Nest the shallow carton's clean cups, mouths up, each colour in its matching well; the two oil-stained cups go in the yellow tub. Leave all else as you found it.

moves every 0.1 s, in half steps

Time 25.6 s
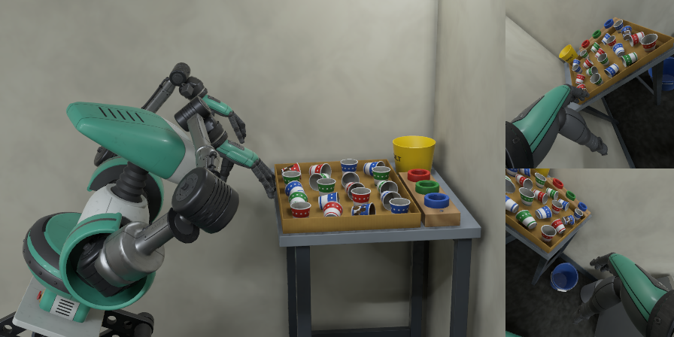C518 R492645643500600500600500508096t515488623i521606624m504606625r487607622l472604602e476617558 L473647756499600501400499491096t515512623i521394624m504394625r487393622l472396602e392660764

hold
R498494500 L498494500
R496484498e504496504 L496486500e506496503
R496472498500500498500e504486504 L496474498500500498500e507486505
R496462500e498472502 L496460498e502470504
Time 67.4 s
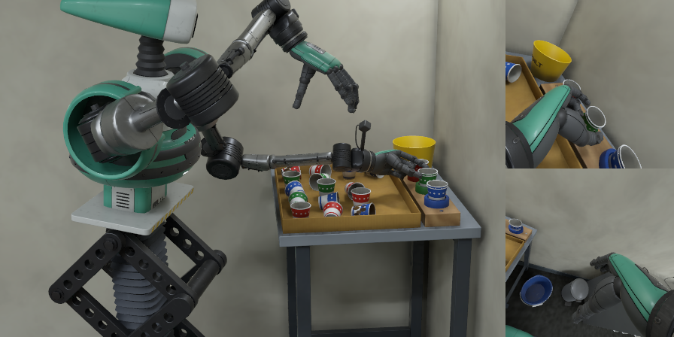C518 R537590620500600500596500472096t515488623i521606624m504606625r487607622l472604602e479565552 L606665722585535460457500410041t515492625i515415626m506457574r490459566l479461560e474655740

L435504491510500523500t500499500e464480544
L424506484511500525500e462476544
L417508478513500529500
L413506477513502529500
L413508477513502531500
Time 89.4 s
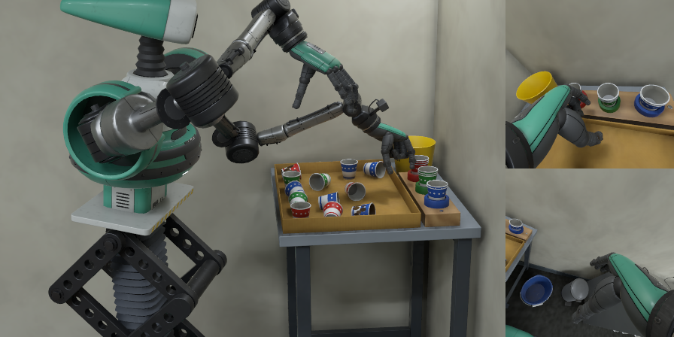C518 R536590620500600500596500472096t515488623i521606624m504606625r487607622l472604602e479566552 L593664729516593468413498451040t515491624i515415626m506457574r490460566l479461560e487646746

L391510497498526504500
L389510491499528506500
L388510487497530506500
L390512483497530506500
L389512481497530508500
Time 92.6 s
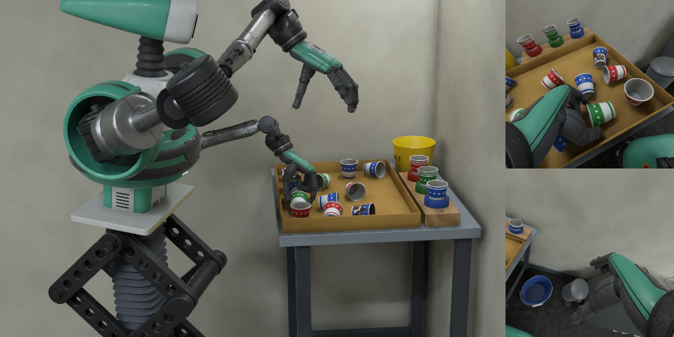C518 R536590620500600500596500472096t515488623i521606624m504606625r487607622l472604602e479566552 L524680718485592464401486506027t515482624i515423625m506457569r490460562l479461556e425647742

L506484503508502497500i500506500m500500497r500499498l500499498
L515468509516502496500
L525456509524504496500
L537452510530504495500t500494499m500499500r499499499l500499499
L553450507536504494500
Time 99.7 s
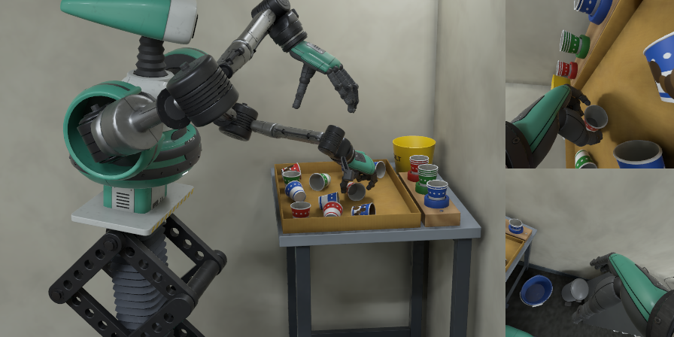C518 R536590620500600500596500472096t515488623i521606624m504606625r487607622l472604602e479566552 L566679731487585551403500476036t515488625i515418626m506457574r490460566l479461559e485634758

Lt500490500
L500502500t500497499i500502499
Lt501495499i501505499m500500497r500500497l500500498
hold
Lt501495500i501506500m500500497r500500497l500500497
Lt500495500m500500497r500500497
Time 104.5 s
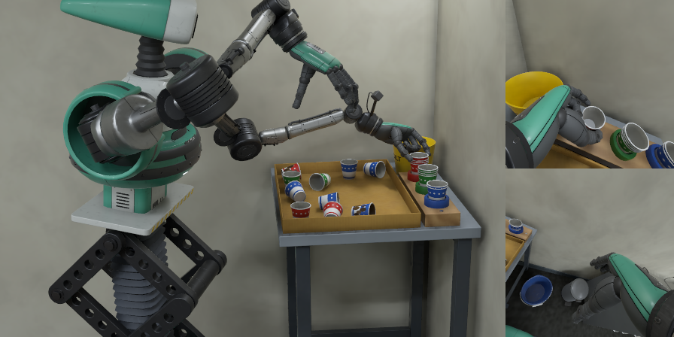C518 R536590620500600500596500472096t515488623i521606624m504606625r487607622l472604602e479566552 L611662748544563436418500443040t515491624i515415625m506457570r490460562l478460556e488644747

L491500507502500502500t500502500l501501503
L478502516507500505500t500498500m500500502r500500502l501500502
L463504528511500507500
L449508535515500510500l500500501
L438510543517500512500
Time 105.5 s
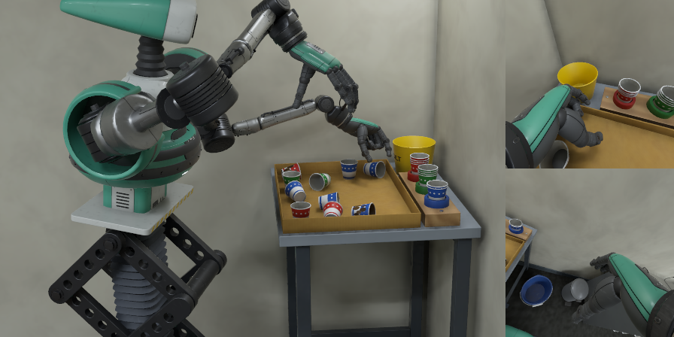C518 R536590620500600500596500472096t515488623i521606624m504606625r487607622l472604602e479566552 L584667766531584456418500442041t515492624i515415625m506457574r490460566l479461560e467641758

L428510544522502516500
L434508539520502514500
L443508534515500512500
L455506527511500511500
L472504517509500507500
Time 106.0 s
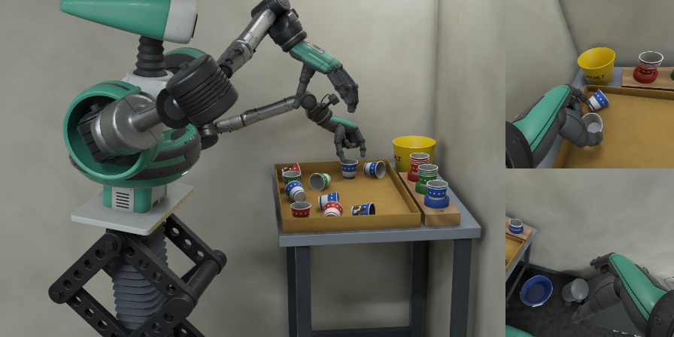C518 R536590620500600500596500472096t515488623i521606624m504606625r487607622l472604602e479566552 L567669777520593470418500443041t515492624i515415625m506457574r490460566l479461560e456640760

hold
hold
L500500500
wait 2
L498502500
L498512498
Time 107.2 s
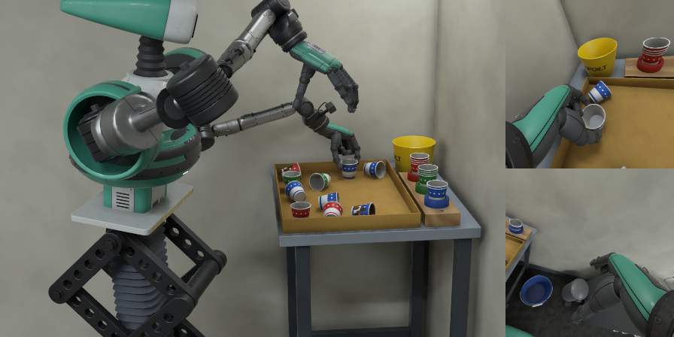C518 R536590620500600500596500472096t515488623i521606624m504606625r487607622l472604602e479565552 L565675778519594472418500443033t515487624i515421625m506457574r490460566l479461560e454641758

Lt500496500i500505500
Lt500496500r500500501
Lt500496500
Lt500498500i500503500m500500499
L502498496t501495499i501506499m500500497r500500497l500500498
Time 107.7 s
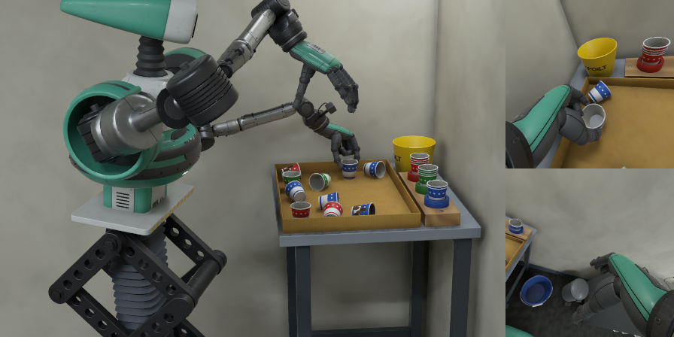C518 R536590620500600500596500472096t515488623i521606624m504606625r487607622l472604602e479565552 L565675778519594472418500443029t515484624i515425625m506457574r490460566l479461560e454641758

L508492483l500500497
L517484468t501494499i501506499m500500497r500500497
L525478451m500500497r500500497l500500497
L532474436t500494500m500500497r500500497e523494506
L539470426498500500500m500500497e531492507
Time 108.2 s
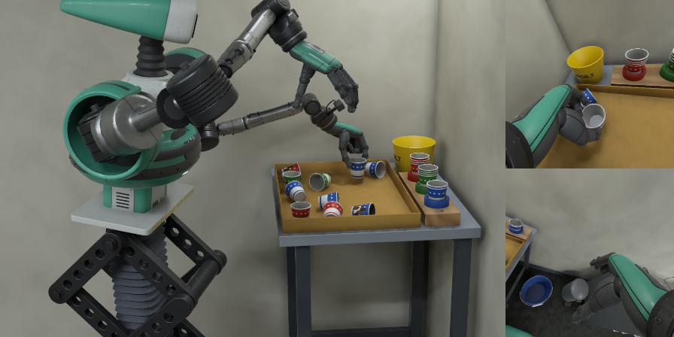C518 R536590620500600500596500472096t515488623i521606624m504606625r487607622l472604602e479565552 L571670766519594472418500443027t515483624i516426625m506457569r490460561l479461555e457641759

L544466419m500500497r500499498l500499498e541490506
L547462413
L549462408
L551462406500500498500
L553462406i500506499m500499500r500499499
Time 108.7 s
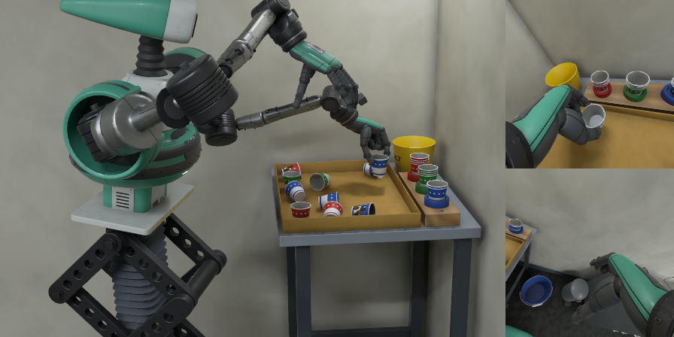C518 R536590620500600500596500472096t515488623i521606624m504606625r487607622l472604602e479565552 L584661742520594471418500443026t515482624i516426625m506457566r490459559l478460554e471637760

L553462406
L553464406
L555468406498500500500
L557470408
L557472410498502498500
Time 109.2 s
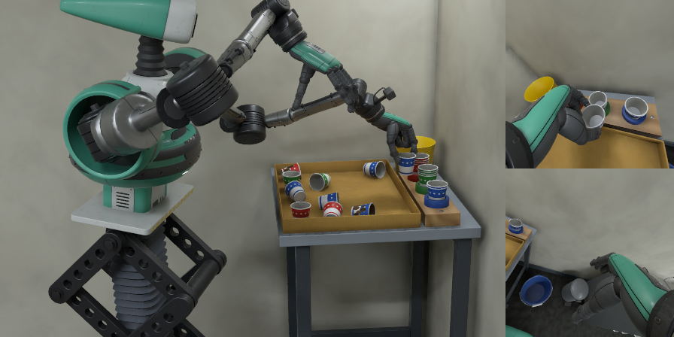C518 R536590620500600500596500472096t515488623i521606624m504606625r487607622l472604602e479565552 L598653717520594471418499443026t515482624i515428625m506456567r490458559l478460554e493635752

L556474416t500494499
L554482424
L549488433
L542494443
L532496457
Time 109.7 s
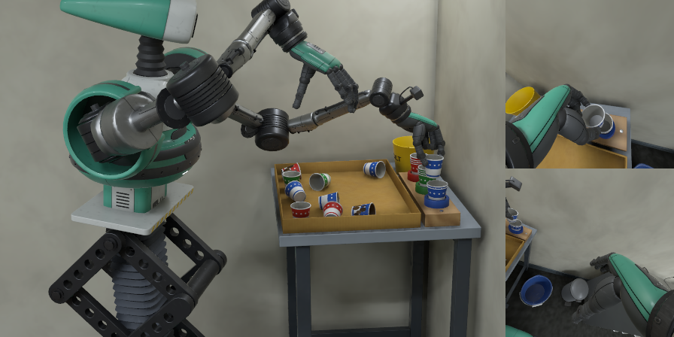C518 R536590620500600500596500472096t515488623i521606624m504606625r487607622l472604602e479565552 L611650699520593470418499443025t515481624i515428625m506456567r490458559l478460554e509635736

L518498476
hold
hold
hold
hold
hold
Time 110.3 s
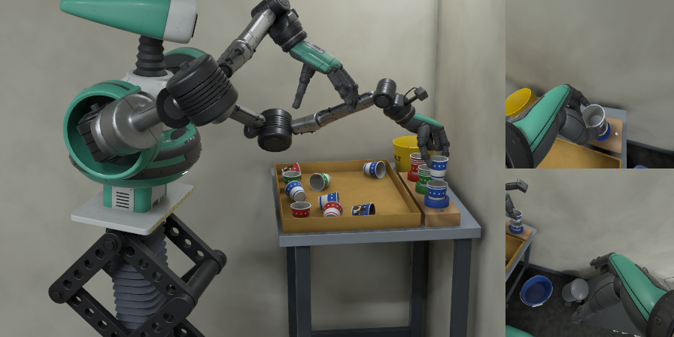C518 R536590620500600500596500472096t515488623i521606624m504606625r487607622l472604602e479565552 L613650697520593470418500443024t515481624i515428625m506456567r490458559l478460554e511634733

L500510502
L500522504
L500538504
L498548502t500497500
L498548500t500499500i500501500
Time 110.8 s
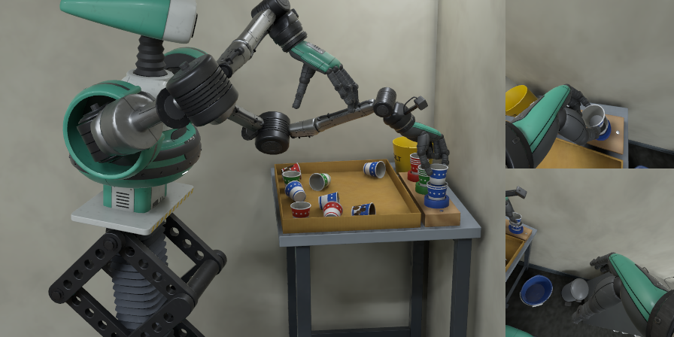C518 R536590620500600500596500472096t515488623i521606624m504606625r487607622l472604602e479565552 L613657698520593470418499443024t515481624i515428625m506456567r490458559l478460554e509637733

L500538498t500501500i500499500
L500522500t500501500i500498500
L500508500t500502500i500498500
Lt500503500i500497500
Lt500506500i500494500m500500501r500500501l500500501
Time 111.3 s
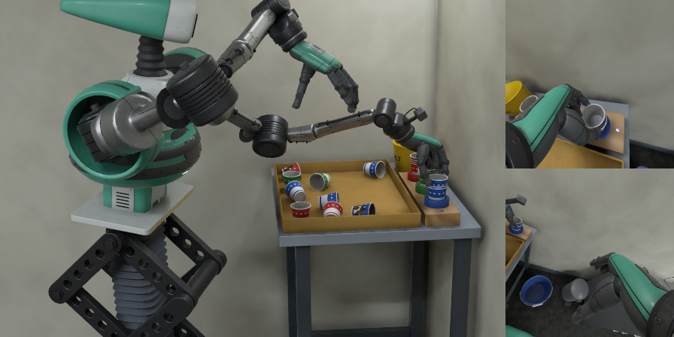C518 R536590620500600500596500472096t515488623i521606624m504606625r487607622l472604602e479565552 L613662698520593470418500443028t515484624i515425625m506456567r490458559l478460554e507638733

Lt500509500i500491500m500501504r500500503l500501503
Lt500506500m500501505r500500504l500501504
Lm500500505l501501504
Lm500500504l501500502
L496496502t500498500i500501500r500500502l501500502
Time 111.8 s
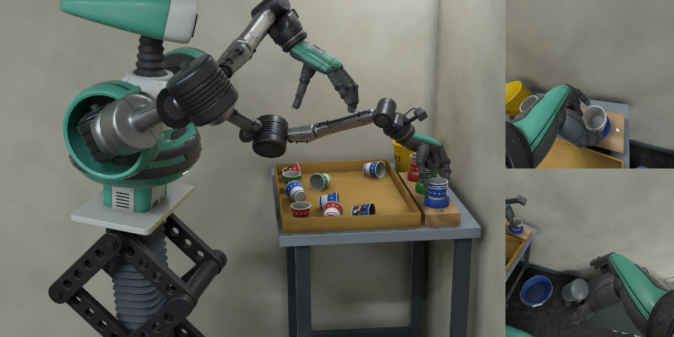C518 R536590620500600500596500472096t515488623i521606624m504606625r487607622l472604602e479565552 L613662698520593470418500443040t515491624i515416625m506456573r490458563l479461558e507638733

L483486508500506500500
L467478511502512500500l500500501
L449478511504518502500r500501501
L435484509506524501500e460492558
L420496504506528501500r500501501e447490568
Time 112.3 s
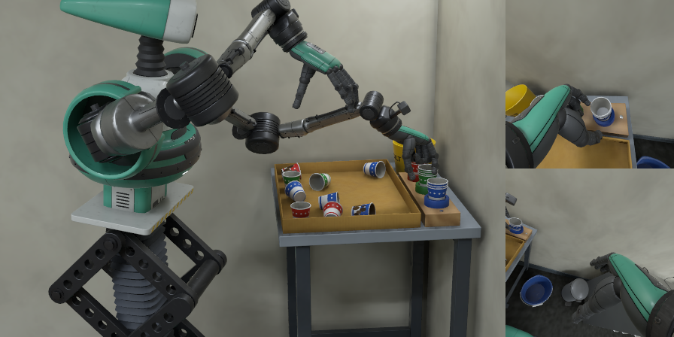C518 R536590620500600500596500472096t515488623i521606624m504606625r487607622l472604602e479565552 L603658700516594470411501454037t514489624i515417625m506457574r490459565l479461559e501638742

L408506501506530501500
L399512498506534501500
L395518495508536503500
L393524493508536503500
L394528491506536503500
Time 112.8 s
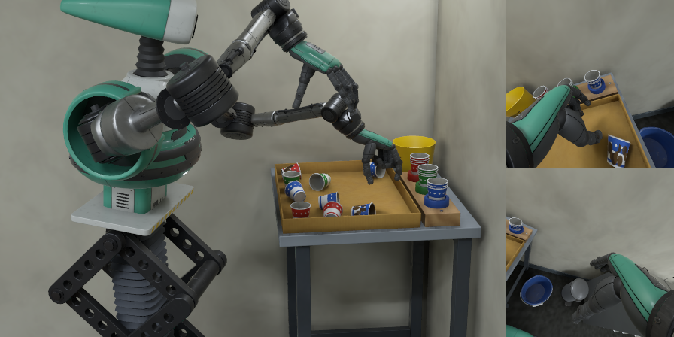C518 R536590620500600500596500472096t515488623i521606624m504606625r487607622l472604602e479566552 L576662700507596473402502482037t514489624i515417625m506457574r490460566l479461559e482633760

L396530489506534503500
L402530488506532503500
L410528489506530503500
L423526490506526501500
L439520492504522502500
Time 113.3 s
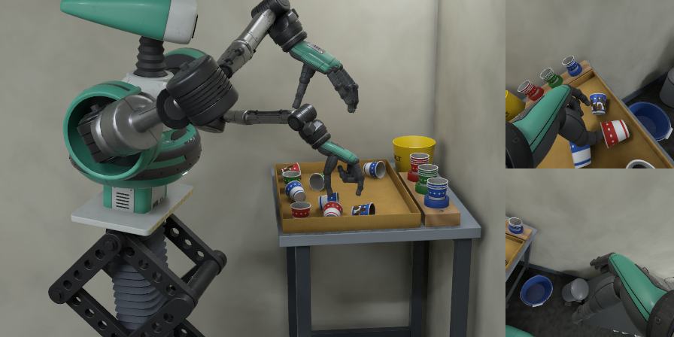C518 R536590620500600500596500472096t515488623i521606624m504606625r487607622l472604602e479566552 L551669697499598478400501510037t514489624i515417625m506457574r490460566l479461559e463630766

L455516495502516502500
L478508496
hold
L500500500
hold
hold
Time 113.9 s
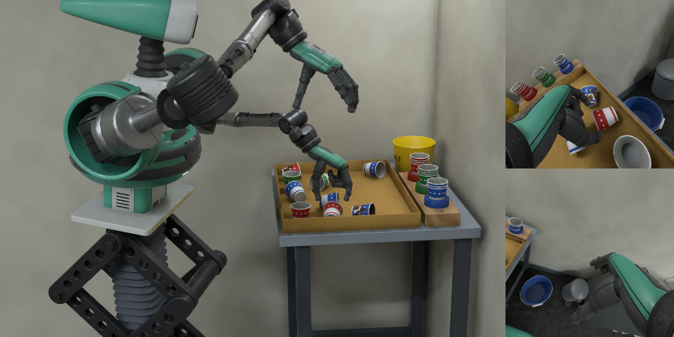C518 R536590620500600500596500472096t515488623i521606624m504606625r487607622l472604602e479566552 L545671696497598479401500517037t514489624i515417625m506457574r490460566l479461559e458630766

L500512500
L500526500
L500534500
L500534500t501498500i500503500
L500528500t501495500i500506500
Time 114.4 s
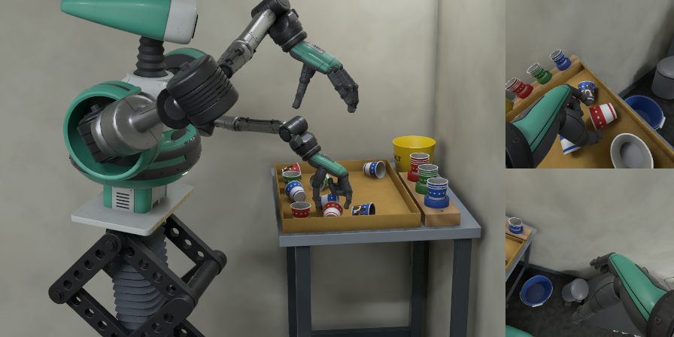C518 R536590620500600500596500472096t515488623i521606624m504606625r487607622l472604602e479566552 L545677696497598479401500517037t515489624i515418625m506457574r490460566l479461559e458632765

L500520500
L500510500t500496500i500505500
Lt500496500i500504500
Lt500501500i500500501
Lt500496500i500504500m500500499r500500499l500500499
Li501505500m500500497r500500497l500500497
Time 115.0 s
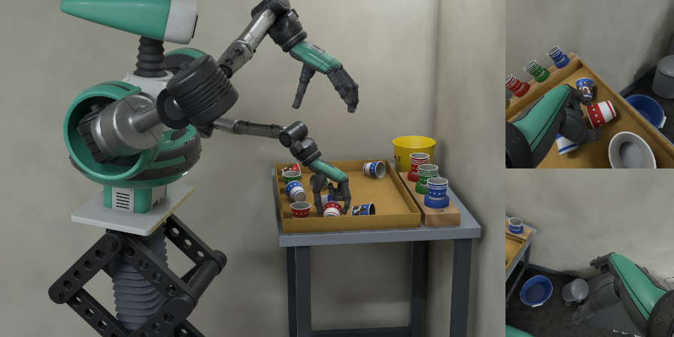C518 R536590620500600500596500472096t515488623i521606624m504606625r487607622l472604602e479566552 L545680696497598479401500517029t515484624i515424625m506457573r490460565l479461559e457632765

Lt500493499i501507499
L500496500502500500500m500500497r500500497l501500497
L505486508510500499500m500500497r500500497l501499498
L512472515518498500500m500500497e529480511
L520460520526496499500m500500497r499499498l500499498e550468515
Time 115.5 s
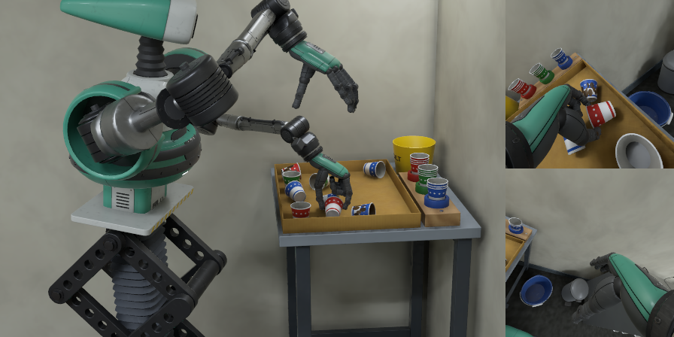C518 R536590620500600500596500472096t515488623i521606624m504606625r487607622l472604602e479566552 L547676699497599488401499516027t515483624i515425625m506456568r491460560l479460555e460631766

L531454525532494499500
L541450530536494498500
L552450535538494500500
L560452540540494500500e584452495
L567454545540494498500e570490479
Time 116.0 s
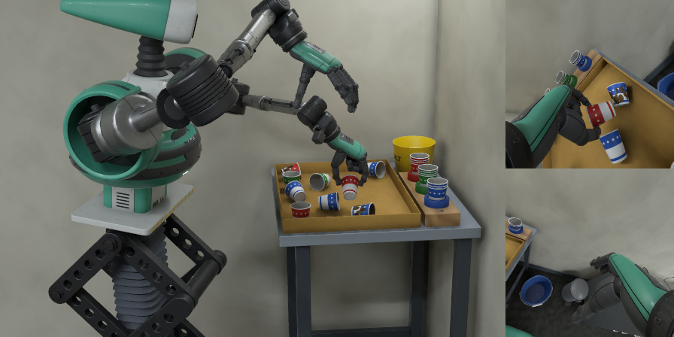C518 R536590620500600500596500472096t515488623i521606624m504606625r487607622l472604602e479565552 L560664709498598522401496510026t515482624i515426625m507457567r490459560l479460554e480618767

L571454547540494498500
L575458547540494498500
L579460548540494498500t501495500i500505500m500499499r500499499
L580464550538494498500
L582468550538494498500
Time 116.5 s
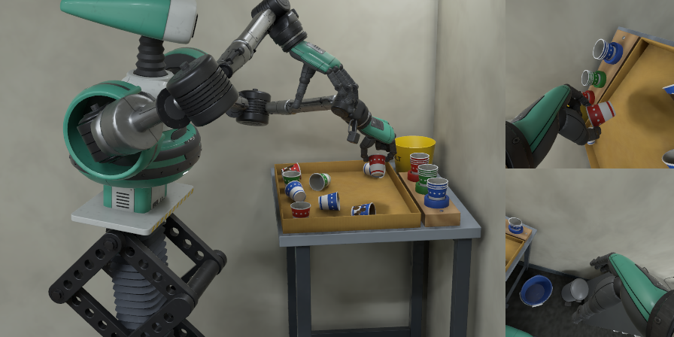C518 R536590620500600500596500472096t515488623i521606624m504606625r487607622l472604602e479565552 L581654723497584554400495502026t516482624i515426626m506456566r490458559l479460554e496624757

L582472550540496498500t500494500i500506499
L580474550540496496500
L578478550540494496500
L573484547540494496500t500496499i500504499m500501501r500500501
L569490541540496496500i500503500m500501502r500500502l500500501
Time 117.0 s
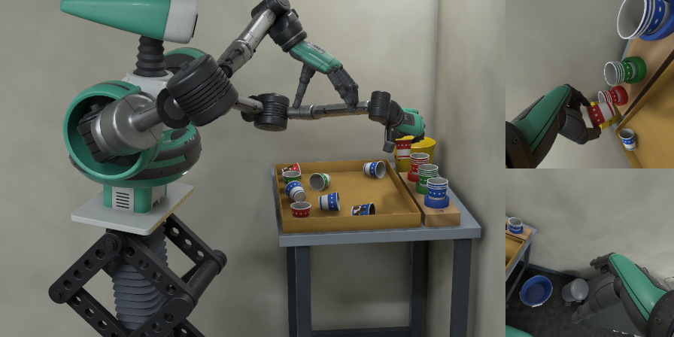C518 R536590620500600500596500472096t515488623i521606624m504606625r487607622l472604602e479565552 L601647737494559580400497494025t515481624i514427625m506456567r490458559l479460554e509625745

L560494538538496496500t500498500m500501503r500501502l500500502
L554498533536498498500t500497500i501503500m500500503r500501502
L543502528530498499500t500498500l501500502
L532506521522498498500i501502500m500500502r500500502
L517506510512500497500
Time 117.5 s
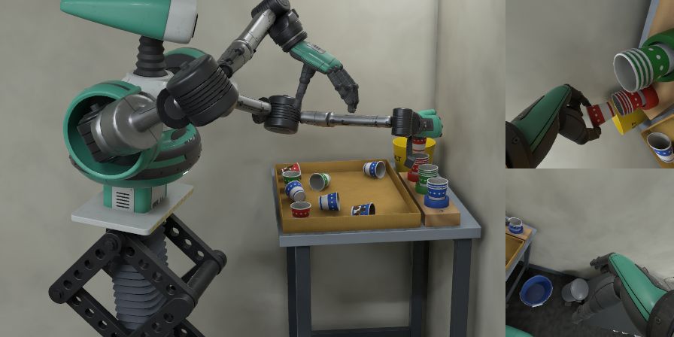C518 R536590620500600500596500472096t515488623i521606624m504606625r487607622l472604602e479565552 L612646745491536593400500490025t515482625i515426626m506457570r490459562l479460556e516624735

L506502501t500498500i500501500r500500502l500501501
Lm500500501l500501501
L500500500500502500500t500499500
Lm500500502r500500501l500500501
hold
hold
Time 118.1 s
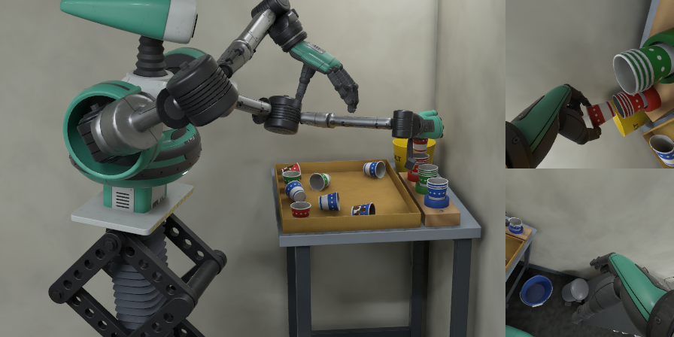C518 R536590620500600500596500472096t515488623i521606624m504606625r487607622l472604602e479565552 L613646745492535593400500492026t515482625i515426626m506457573r490459564l478461558e516624734

hold
L498510504
L497524506
L499538506
L500546502i500501500
L500548500t500499500
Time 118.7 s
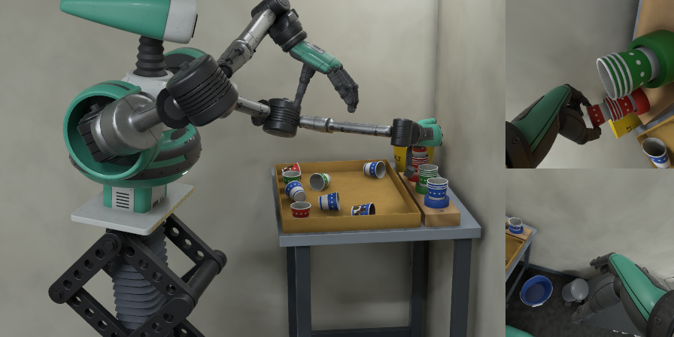C518 R536590620500600500596500472096t515488623i521606624m504606625r487607622l472604602e479565552 L612654746492535593400500492026t515482625i515426626m506457573r490459564l478461558e515627734

L500540498t500501500i500499500
L500522498t500502500i500499500
Lt500502500i500498500
Lt500503500i500497500
Lt500505500i500493500
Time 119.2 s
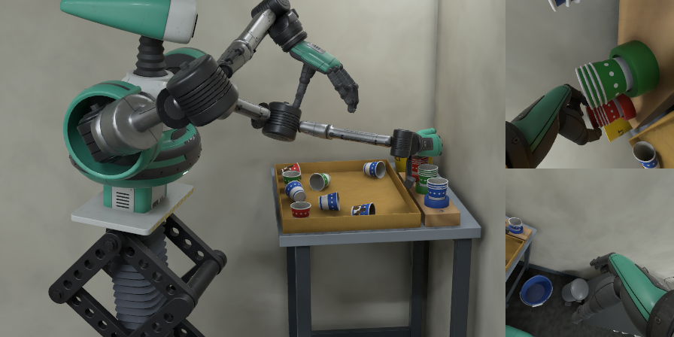C518 R536590620500600500596500472096t515488623i521606624m504606625r487607622l472604602e479565552 L612659746492535593400500492030t515485625i515423626m506457573r490459564l478461558e515628732

Lt500508500i500491500m500500501r500500501l500500501
Lt500505500
Li500497499
L498496502r500500501
L488484503496502502500
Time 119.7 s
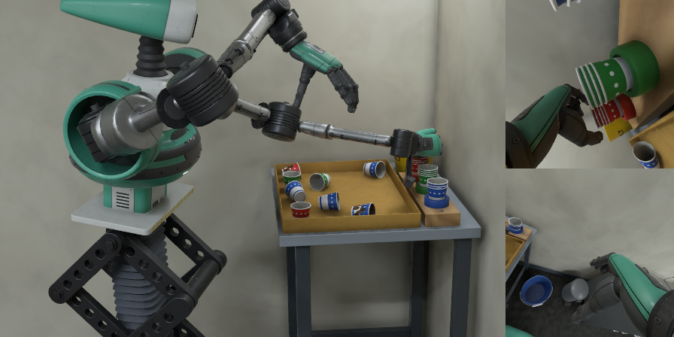C518 R536590620500600500596500472096t515488623i521606624m504606625r487607622l472604602e479565552 L612659746493535593400500492041t515491625i515415625m506457574r490459565l478461559e515628732

L477472506493508507500
L455470509489514509500e461482572
L433476511483518512500e445474590
L413486511480520516500e430462600
L401494510478524518500
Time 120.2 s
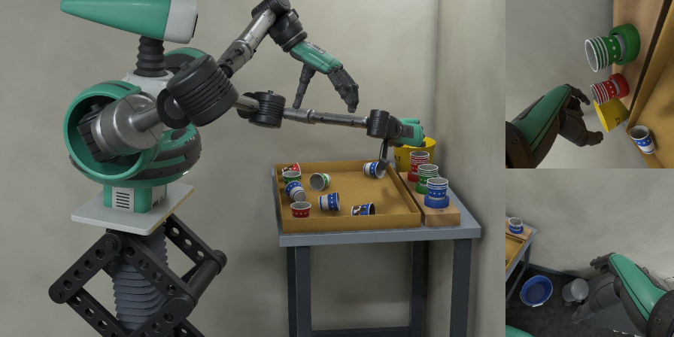C518 R536590620500600500596500472096t515488623i521606624m504606625r487607622l472604602e479566552 L599654748501546589401491506041t515491625i515415625m506457574r490459566l478461559e504623752

L394508509478526518500
L390516509478526518500
L388526508476524519500
L388530508476524521500
L390536507476524521500e431338513
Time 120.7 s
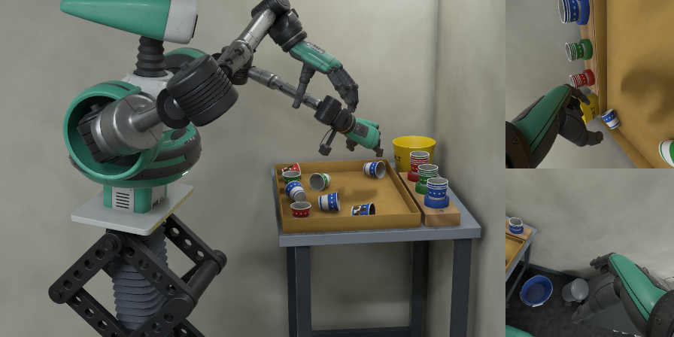C518 R536590620500600500596500472096t515488623i521606624m504606625r487607622l472604602e479566552 L571659750512563577408478532041t515491625i515415625m506457574r490459566l478461559e482591771

L394540507474524521500
L400540508474524521500
L410536509476522519500
L426532508479518514500
L442526506483514512500
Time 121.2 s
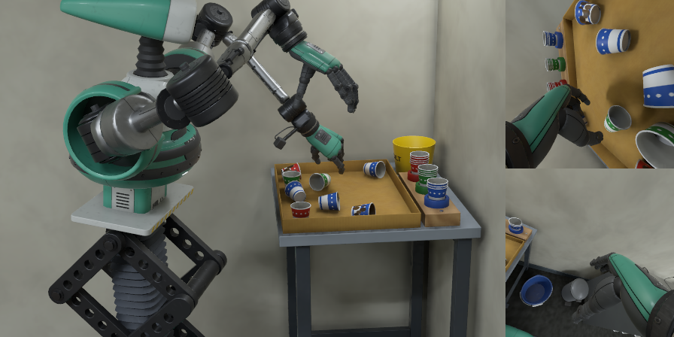C518 R536590620500600500596500472096t515488623i521606624m504606625r487607622l472604602e479566552 L547669751515579559421473556041t515491625i515415625m506457574r490459566l478461559e469565768

L468514503491508507500
hold
L500500500
hold
hold
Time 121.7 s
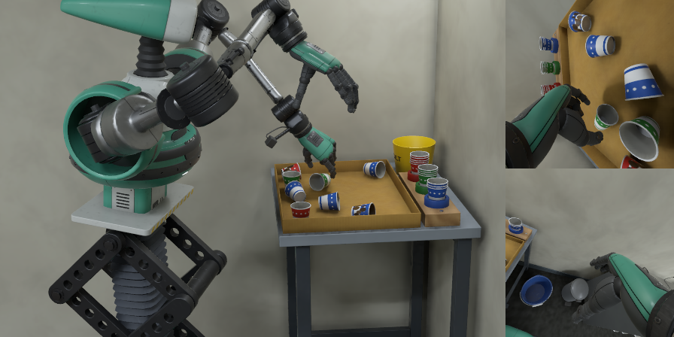C518 R536590620500600500596500472096t515488623i521606624m504606625r487607622l472604602e479566552 L542671751514582556424473559041t515491625i515415625m506457574r490459566l478461559e467563767

L496512502500504502500
L494524503502506502500
L494532505502506502500
L494534505t500499499i500504500
L494528505t500493499i500509500
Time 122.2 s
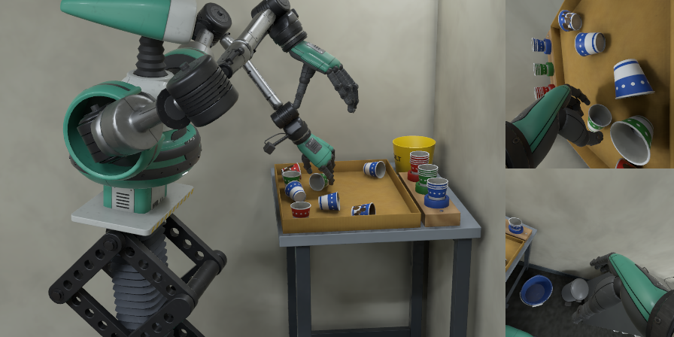C518 R536590620500600500596500472096t515488623i521606624m504606625r487607622l472604602e479566552 L541677752515581556427471562040t515491625i515415625m506457574r490459566l478461559e468567769

L494518503t500489500i500511500
L496508502t500496500i500504500r500500499l501500500
Lt500501500i500501500r500501500
Lt500499500i500503500
Lt500495500i501506500m500500498r500500498l500500498
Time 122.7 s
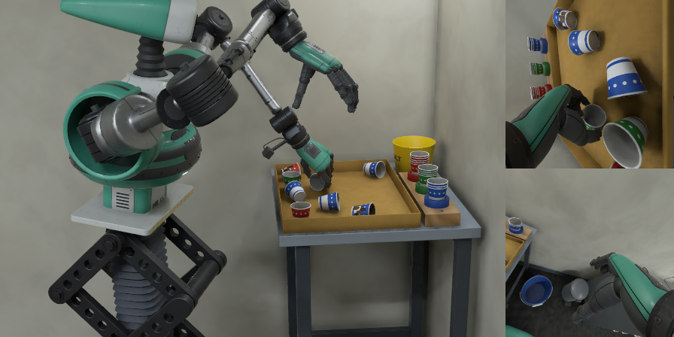C518 R536590620500600500596500472096t515488623i521606624m504606625r487607622l472604602e479566552 L541680752515582556427471562030t515486624i515424625m506457574r490460566l479461559e469569770

Li501506500m500500497r500500497
Lt500494499i500506499m500500497r500500497l500500497
L502498500t500493499i500506499m500500497r500500497
L506496499494494499500m500500497r500500497l501499498
L514490497485488495500m500500497l500499498
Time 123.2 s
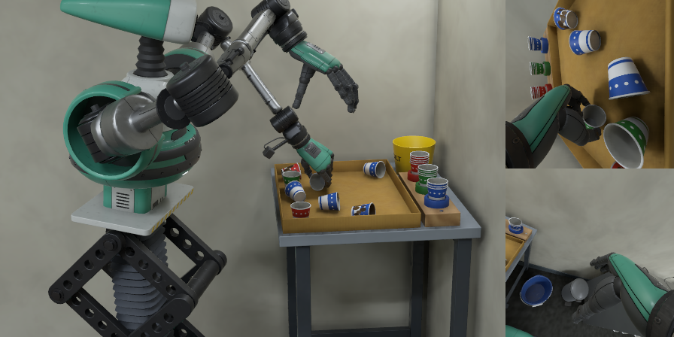C518 R536590620500600500596500472096t515488623i521606624m504606625r487607622l472604602e479566552 L541680752515582555426473561027t515483624i515426625m507457569r490460561l479460556e469569770

L521484494479482494500t501494500r500499498
L525480491477478492500
L531478491475476493500i501506499m500499499l500500499
L535476488471474493500
L539474486471474493500
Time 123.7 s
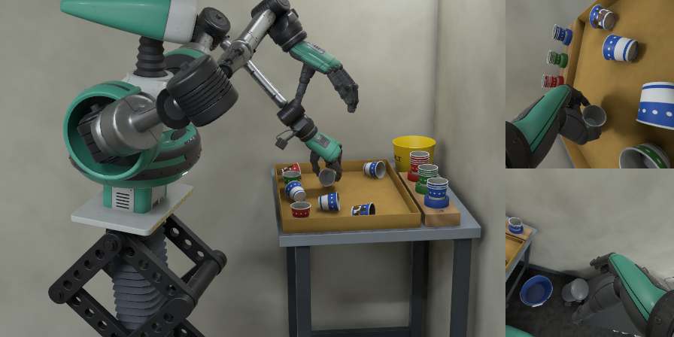C518 R536590620500600500596500472096t515488623i521606624m504606625r487607622l472604602e479566552 L548675749510592538413489549026t515483625i515427625m507456567r490459560l478460554e467569770

L543472486471474491500t500495499r499499499
L545468485471474491500
L547468485471474491500
L549468483471474493500
L550468483471474493500
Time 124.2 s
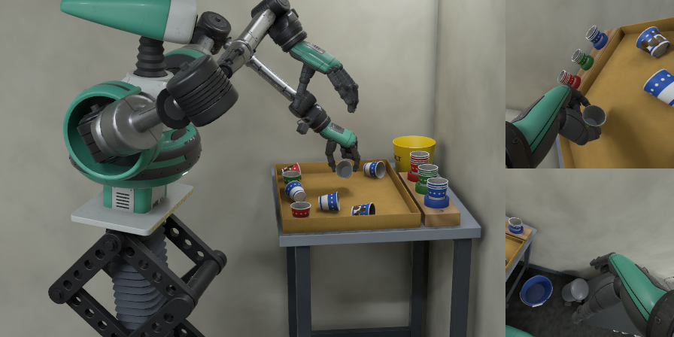C518 R536590620500600500596500472096t515488623i521606624m504606625r487607622l472604602e479566552 L560668744510598515404506527025t515482624i515427625m507456567r490458559l478460554e468572771

L552466481471474491500
L552466481471474491500
L554466482473474493500
L554468480473472493500
L554468478471472491500
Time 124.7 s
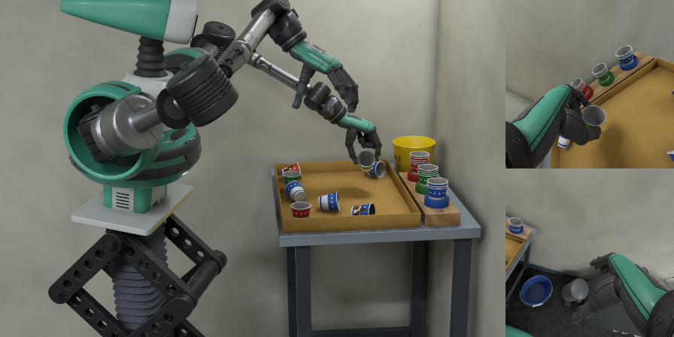C518 R536590620500600500596500472096t515488623i521606624m504606625r487607622l472604602e479566552 L575659738515599493401515500025t515482624i515428625m507456567r490458559l478460553e472580772

L552470481471474491500
L552470481471474491500
L552470481471474491500
L552474481471474493500
L550476481473474493500
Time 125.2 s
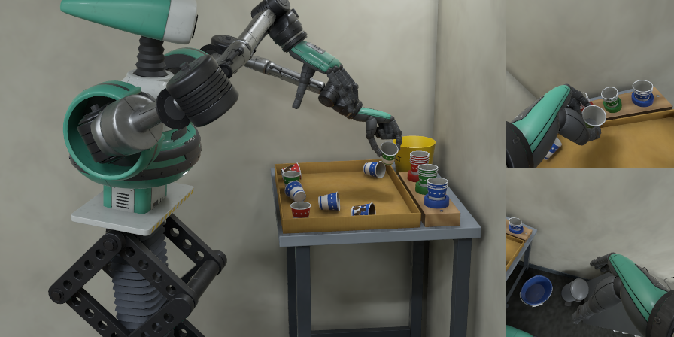C518 R536590620500600500596500472096t515488623i521606624m504606625r487607622l472604602e479566552 L589652732526592472406518471025t515482624i515428625m507456567r490458559l478460553e478589772

L550478481473472491500
L548480481471472491500
L544484481471474491500
L543488484471474491500
L539494484471472493500
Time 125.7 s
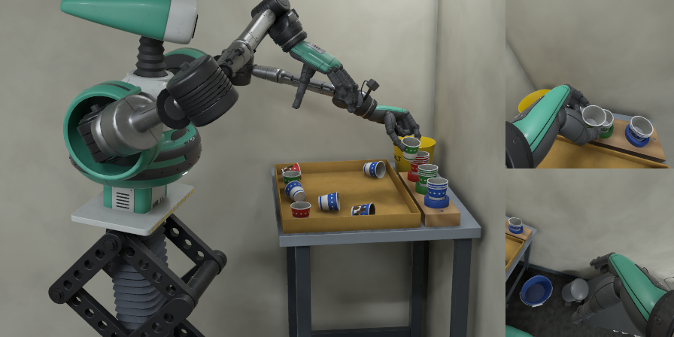C518 R536590620500600500596500472096t515488623i521606624m504606625r487607622l472604602e479566552 L602647727541580458418513445025t515482624i515428625m507456567r490458559l478460553e486597770

L535498484473472493500
L531502489475474493500
L527506491475476493500
L521508492477480494500
L514508495483484496500
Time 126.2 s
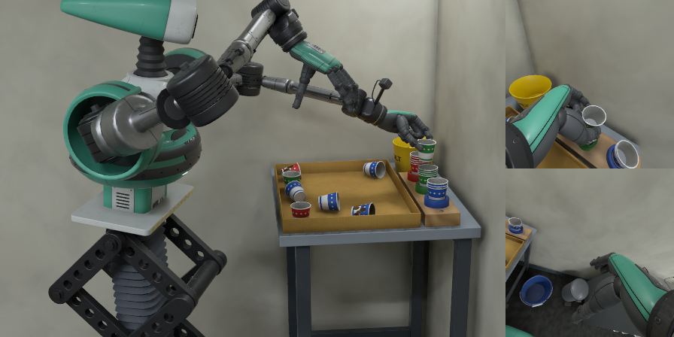C518 R536590620500600500596500472096t515488623i521606624m504606625r487607622l472604602e479566552 L611647723556567451433502426025t515482624i515428625m507456567r490458559l478460553e492605766

L508504497492492497500
hold
hold
L498498500500500500500
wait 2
L500500498
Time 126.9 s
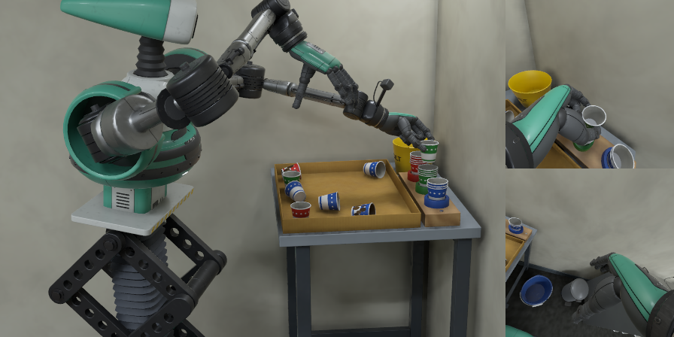C518 R536590620500600500596500472096t515488623i521606624m504606625r487607622l472604602e479566552 L612647723559564451435500424025t515482624i515428625m507456567r490458559l478460553e492606766

hold
L500502500
L498510500
L496522498
L498538496
